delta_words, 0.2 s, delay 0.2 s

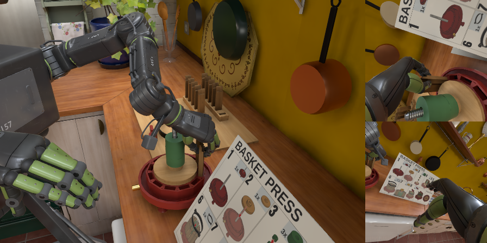R -177 279 268, 33 94 1, 94 -33 2, 96, tips 15 -12 123, 21 106 124, 4 106 125, -13 107 122, -28 104 102. L 48 439 587, 13 91 38, -98 6 19, 7, tips 14 -36 124, 23 -58 125, 7 -58 125, -10 -43 56, -22 -42 51. Base. Camera 1502, 0 51 86, 100 1 0

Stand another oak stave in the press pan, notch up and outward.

R right 0 tipaway 0 L down 5 near 1 close 7t501496499i500502499m500502499r500500500l500500500 B500500500
